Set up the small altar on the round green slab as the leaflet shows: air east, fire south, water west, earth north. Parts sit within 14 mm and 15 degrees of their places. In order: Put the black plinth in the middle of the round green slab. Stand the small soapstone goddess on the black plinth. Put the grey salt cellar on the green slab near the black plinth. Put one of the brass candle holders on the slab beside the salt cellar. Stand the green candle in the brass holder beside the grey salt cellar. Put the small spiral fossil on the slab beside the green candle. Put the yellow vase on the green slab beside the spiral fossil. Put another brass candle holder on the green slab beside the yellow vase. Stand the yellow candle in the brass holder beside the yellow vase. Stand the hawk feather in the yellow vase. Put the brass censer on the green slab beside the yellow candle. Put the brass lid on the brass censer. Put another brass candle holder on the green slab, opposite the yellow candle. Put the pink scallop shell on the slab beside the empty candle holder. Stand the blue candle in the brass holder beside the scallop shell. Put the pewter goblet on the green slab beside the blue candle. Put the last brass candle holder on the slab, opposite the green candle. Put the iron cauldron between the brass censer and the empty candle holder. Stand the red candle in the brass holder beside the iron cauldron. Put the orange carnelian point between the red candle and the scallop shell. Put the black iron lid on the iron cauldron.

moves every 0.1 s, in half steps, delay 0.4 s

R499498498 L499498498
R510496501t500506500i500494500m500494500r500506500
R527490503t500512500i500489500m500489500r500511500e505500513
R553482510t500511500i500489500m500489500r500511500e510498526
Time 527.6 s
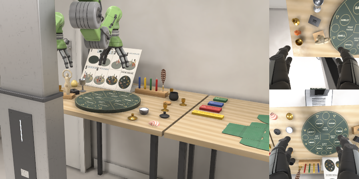C515 R472579661500600500413500550126t518426647i518574647m482574647r482426647e459537588 L390589704500600500587500450126t518574647i518426647m482426647r482574647e373551633

R582476517t500509499i500490499m500490499r500510499e519494540
R599470523t500506500i500489500m500489500r500511500e528484551
R607466526t500505500i500489500m500489500r500511500e538482557
R608470523t500505500i500488500m500488500r500512500
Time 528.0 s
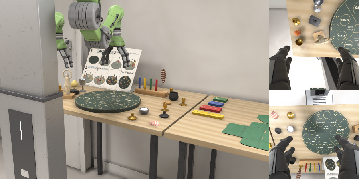C515 R475578662500600500413500550114t518435647i518565647m482565647r482435647e459536590 L389589704500600500587500450126t518574647i518426647m482426647r482574647e373551633

R603478521t500507500i500490500m500490500r500510500
R579492516t500508500i500496500m500496500r500504500
R549506510t500508500i500497500m500497500r500503500
R523512504t500498500i500497500m500497500r500503500
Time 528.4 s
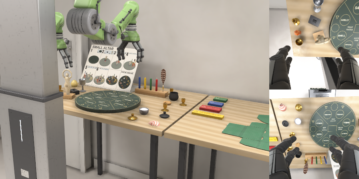C515 R499571668499600500413499550089t518445647i518550647m482550647r482450647e468533603 L390589704500600500587500450126t518574647i518426647m482426647r482574647e372551633

Rt500507500i500481498m500481498r500519498
Rt500501500i500499500m500499500r500501500
Rt500505500 L499500498
hold
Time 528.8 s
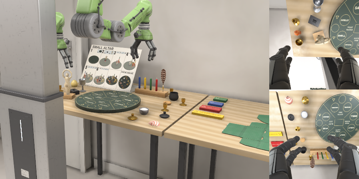C515 R512572671499600499413500550076t518452647i518544647m482544647r482456647e473532608 L390589704500600500587500450126t518574647i518426647m482426647r482574647e372550633

hold
B499499500
B493492500
B484481500
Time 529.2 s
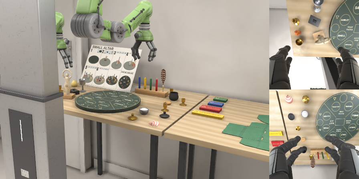C515 R512572671500600500413500550069t518456647i518541647m482541647r482459647e473532608 L389589704500600500587500450126t518574647i518426647m482426647r482574647e372551633

B473470500
B466463500
B463459499
B465459499
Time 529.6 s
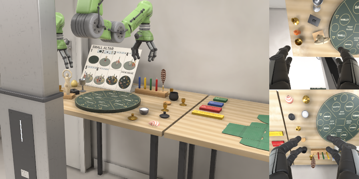C515 R512572669500600499413501550070t518457647i518543647m482543647r482457647e475532604 L390590702500600499587499450126t518574647i518426647m482426647r482574647e374550628

B470466500
B479476500
B490489500
hold
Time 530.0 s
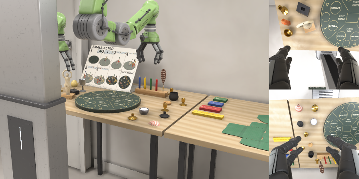C515 R521571644500600500413500550070t518457647i518543647m482543647r482457647e482532582 L399588677500600501587500450126t518574647i518426647m482426647r482574647e381550607

hold
hold
hold
hold
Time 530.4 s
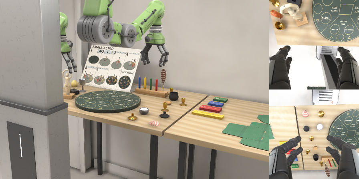C515 R524571636500600501413499550070t518457647i518543647m482543647r482457647e485532575 L402588669500600501587501450126t518574647i518426647m482426647r482574647e384551600

hold
R502500495
hold
L497502504
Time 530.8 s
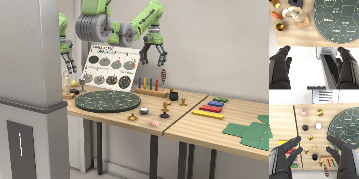C515 R523572639500600499413500550070t518457647i518543647m482543647r482457647e485532575 L401589672500600500587500450126t518574647i518426647m482426647r482574647e384551600

hold
R499500498 L499502498
R499510494e500512500 L500510496e500512500
R499524494e500526500 L500522496e501526502
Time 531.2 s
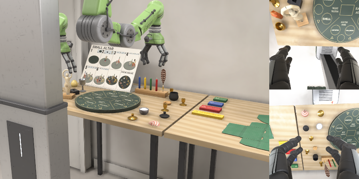C515 R523572637500600500413500550070t518457647i518543647m482543647r482457647e485532575 L401589671500600500587500450126t518574647i518426647m482426647r482574647e384551600

R500540496e501540502 L498538496e501540502
R500550500e501548502 L500550500e500548500
R498554501e501552502 L500554500e500550500
R498548501e500548500 L500548500e500548500
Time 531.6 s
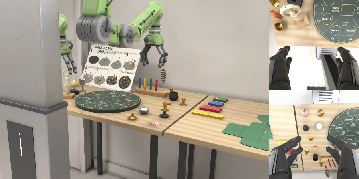C515 R523574637500600500413500550070t518457647i518543647m482543647r482457647e485533575 L401591671500600500587500450126t518574647i518426647m482426647r482574647e384551600

R499544498e500546500 L499544498e500546500
R498544496e500546500 L498544496e500546500
R498544496e500546500 L498546496e500546500
R499542498e501544502 L499544498e501544502
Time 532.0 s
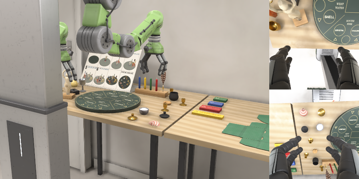C515 R523584638500600500413500550070t518457647i518543647m482543647r482457647e485543575 L401601671500600500587500450126t518574647i518426647m482426647r482574647e384561600

R499540498e501542502 L499538498e501542502
R499530498e501534502 L500528500e502536504
Re501518502 L500514500e500520504
R501502497
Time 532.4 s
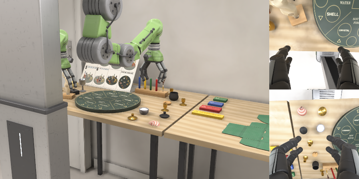C515 R523595637500600500413500550070t518457647i518543647m482543647r482457647e485555575 L401612671500600500587500450126t518574647i518426647m482426647r482574647e384573599

hold
hold
hold
R518500490500506500500t500501500i500498500m500498500r500502500 L487498509500510500500t500498500i500502500m500502500r500498500
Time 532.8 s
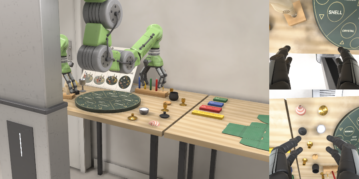C515 R523599638500600500413500550070t518457647i518543647m482543647r482457647e485560575 L401616671500600500587500450126t518574647i518426647m482426647r482574647e384578600

R542502481500514500500 L471494525500524500500t500493500i500507500m500507500r500493500
R574504468500524500500t500511499i500484498m500484498r500516498e527494499 L453490547500542500500t500488500i500512500m500512500r500488500
R598508458500532500500t500502500i500498500m500498500r500502500e538492498 L439488563500554500500t500489500i500511500m500511500r500489500
R608512452500534500500t500507499i500491499m500491499r500509499e546498500 L431486570500562500500t500492500i500511500m500511500r500489500
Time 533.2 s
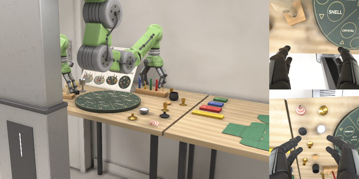C515 R523599637500600500413500550070t518457647i518543647m482543647r482457647e485560575 L401616671500600500586500450126t518574647i518426647m482426647r482574647e384578600

R602518453499532498500t500498500i500504501m500504501r500496501 L434484571501564502500t500494500i500511500m500511500r500489500
R573522467501524497500t500499500 L447482566503566501500t500495500i500509500m500509500r500490500
R541524480501514497500 L460480561503566501500t500495500i500504500m500504500r500496500
R515516490501506497500 L475480555503566501500t500495500i500500499m500500499r500500499
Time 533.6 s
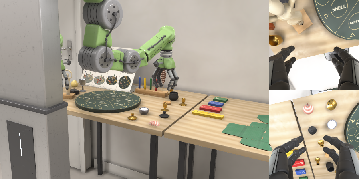C515 R540601630499600500425499566056t518463647i518535646m482535646r482465646e490559575 L390614682500600499565499424106t518561647i518439647m482439647r482561647e385579609

L485478552503566501500t500494501i500515500m500515500r500485500
L496478548501566502500t500501500i500502500m500502500r500498500
L504478545500566500500t500500499i500501500m500501500r500499500
R501500497 L514476542502566499500t500499499i500494500m500494500r500506500
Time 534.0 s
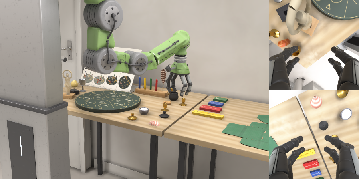C515 R554606624499600500435500576059t518462647i518537647m482537647r482463647e498561575 L380611696500600500523500403090t518554647i518448647m482448647r482551647e383577623

L518476540502566499500m500497500
L523476538503566501500i500498500
R499498498 L526478538503566501500
L528480535500566500500
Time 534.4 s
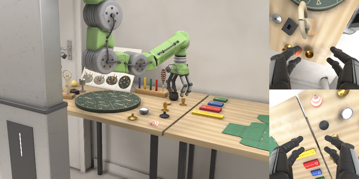C515 R554606624500600500435500576059t518462647i518537647m482537647r482463647e498562575 L380606708500600499468500405083t518551647i518452647m482452647r482548647e382571636

L527484533500566500500
L529490532502566499500
L528494530502566499500
L528500526502566499500
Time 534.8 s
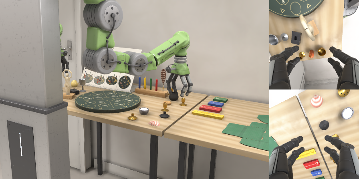C515 R554606624500600500435500576059t518462647i518537647m482537647r482463647e498562575 L385602716500600500432500427084t518550646i518450647m482451647r482550647e384568643

L526508522502566499500
L525518521502564499500
L526526518502564499500
L526536513502566499500
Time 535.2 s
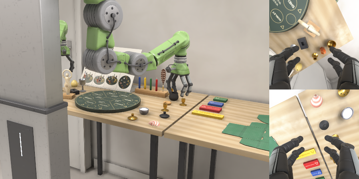C515 R554606624500600500435500576059t518462647i518537647m482537647r482463647e498562575 L391601723500600499405500468084t518550646i518450647m482451647r482550647e386566650

L523546508503566501500
L523556505503566501500
L523562504500566500500
L522562502500562500500
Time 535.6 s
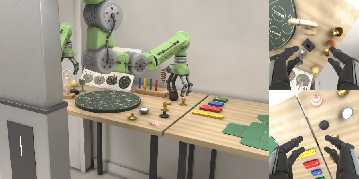C515 R554606624500600500435500576059t518462647i518537647m482537647r482463647e498562575 L396606727500600499401500515084t518550646i518450647m482451647r482550647e389569655

L519558501502556499500
L513546499503540501500
L506532499503522501500
L502516499
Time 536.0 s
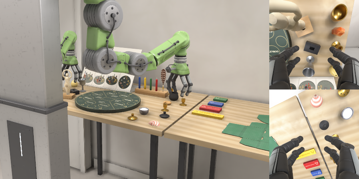C515 R554606624500600500435500576059t518462647i518537647m482537647r482463647e498562575 L401618729500600499420501559084t518550646i518450647m482451647r482550647e391573655

L501506497502502499500
hold
hold
hold
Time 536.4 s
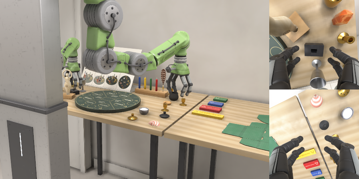C515 R554606624500600500435500576059t518462647i518537647m482537647r482463647e498562575 L404627730499600500437500578084t518550646i518450647m482451647r482550647e392575654

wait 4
R499498494 L497496495
hold
hold
R499498498 L501498497
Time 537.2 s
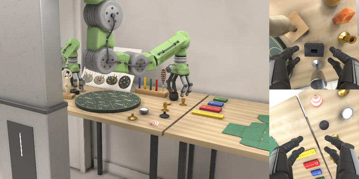C515 R554606624500600500435500576059t518462647i518537647m482537647r482463647e498562575 L404628730500600500437500578084t518550646i518450647m482451647r482550647e392575654

hold
L501502497t500496500i500502500m500502500r500498500
L501516497t500494500i500504500m500504500r500496500
L502532499i500504500m500504500r500496500
L502540499500502500500i500505500m500504500r500496500
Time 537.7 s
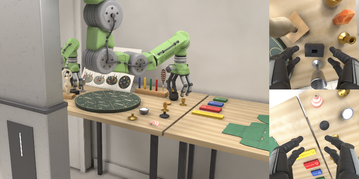C515 R554606624500600500435500576059t518462647i518537647m482537647r482463647e498562574 L404627729500600500437500578084t518550646i518450647m482451647r482550647e392575653

L500534500i500505500m500505500r500495500
L499520498t500499500i500505500m500505500
Lt500496500i500505500m500505500r500495500
Lt500495500i500505500m500505500r500495500
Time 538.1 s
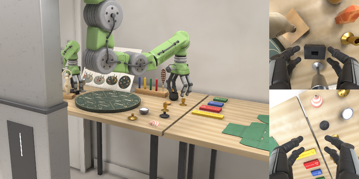C515 R554606624500600500435500576059t518462647i518537647m482537647r482463647e498562574 L404632729500600500437500578075t518545646i518454647m482454647r482546647e392576653

Lt500495500i500505500m500505500r500495500
Lt500495500i500505500m500505500r500501500
Lt500496500i500506499m500506499r500494499
Lt500489498i500516497m500516497r500482497
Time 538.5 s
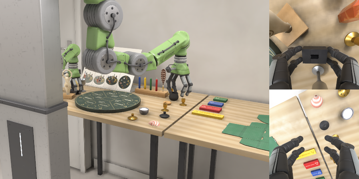C515 R554606624500600500435500576059t518462647i518537647m482537647r482463647e498562574 L404636729500600500438500578066t518542646i518459647m482460647r482542647e392576653

Lt500481497i500526494m500526494r500472494
L499498498t500480496i500528493m500528493r500471493
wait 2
L501478497
L501454497
L501422497
L505404493499498498500
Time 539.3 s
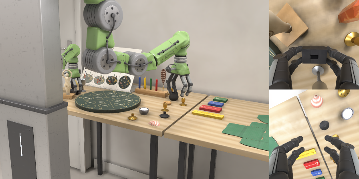C515 R554606624500600500435500576059t518462647i518537647m482537647r482463647e498562574 L404636729500600500438500578060t518538646i518462646m482462646r482539646e392576653

L525410479499494498500
L551430460498490501500
L576460440498486501500
L593482428498484501500
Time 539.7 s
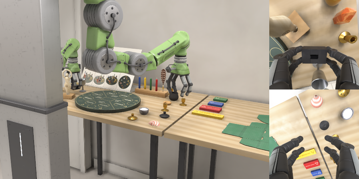C515 R554606624500600500435500576059t518462647i518537647m482537647r482463647e498562574 L405625729500600501438500578060t518538646i518462646m482462646r482539646e392576653

L599502423497482499500
L602510424497482499500
L599516423497482499500
L597520424499482498500
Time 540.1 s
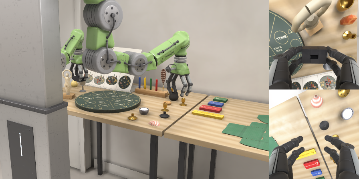C515 R554606624500600500435500576059t518462647i518537647m482537647r482463647e498562574 L419613718500600501430499572060t518538646i518462646m482462646r482539646e398576648

L597522424499482498500
L596524426499482498500
L588530431497484499500
L571534443499486498500
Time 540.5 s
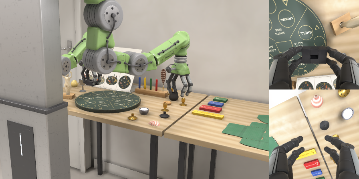C515 R554606624500600500435500576059t518462647i518537647m482537647r482463647e498562574 L440616702500600501421499562060t518538646i518462646m482462646r482539646e405579638

L546540463499490498500
L520542482
L502534495
Re501502502 L497526499e495498496
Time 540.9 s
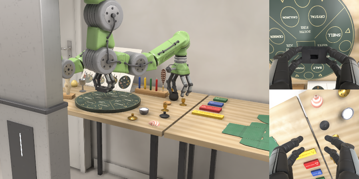C515 R555606624500600500435500576059t518462647i518537647m482537647r482463647e498562574 L459623688499600500414500552060t518538646i518462646m482462646r482539646e411580631

L497512499
hold
hold
L497498499
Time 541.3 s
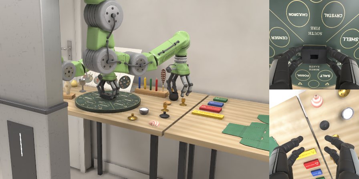C515 R554606624500600500435500576059t518462647i518537647m482537647r482463647e498562574 L462631686500600499413500550060t518538646i518462646m482462646r482538646e411581630

L497500499t500486498i500521496m500521496r500479497
Lt500495499i500507499m500507499r500493499
Lt500501500i500499500m500499500r500501500
Lt500501500i500499500m500499500r500501500
Lt500502500i500499500m500499500r500501500
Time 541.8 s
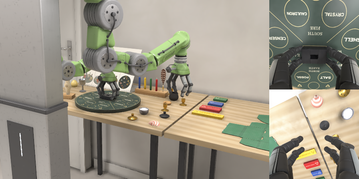C515 R555606624500600500435500576059t518462647i518537647m482537647r482463647e498562574 L462631686500600500413500550060t518538646i518462646m482462646r482538646e411581630

L499498498t500502500i500498500m500498500r500502500
L499492498t500505500i500495500m500494500r500505500
L497474499t500509500i500490500m500490500r500510500
L496456500r500508500
L494444501500502500500i500495500
L486440503500508500500r500501500
L457438512500526500500
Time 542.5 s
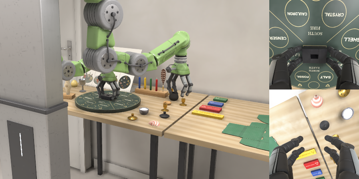C515 R555606624500600500435500576059t518462647i518537647m482537647r482463647e498562574 L462629686500600500413500550075t518546646i518455647m482455647r482546647e411581630

L427438524500544500500
L405440531498556501500
L395442533499564503500
L393444534501566502500
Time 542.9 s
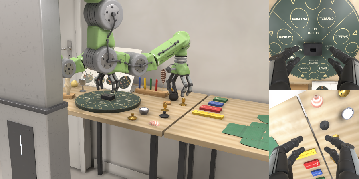C515 R555606624500600500435500576059t518462647i518537647m482537647r482463647e498562574 L460619687501600500416500554084t518550646i518450647m482450646r482550646e411578631

L392444532501566502500
L391444535499566503500
L393446534499564503500
L397448532501562502500
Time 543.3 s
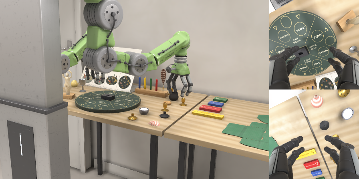C515 R554606624500600500435500576059t518462647i518537647m482537647r482463647e498562574 L440606694501600500446500584084t518550646i518450647m482450646r482550647e404573632

L404452530501558502500
L427468522501544502500
L454484512500528500500
L478494505500514500500
